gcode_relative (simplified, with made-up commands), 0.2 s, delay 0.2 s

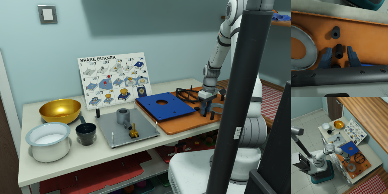R 480 -92 38, -1 0 -100, -47 88 0, 36. Base. Camera -451 436 585, 89 -18 -42, -19 -98 3

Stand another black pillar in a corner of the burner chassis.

G91 G1 X0.2 Y-0.9 Z-0.4 A0.1 B0.0 C-0.5 S30.8
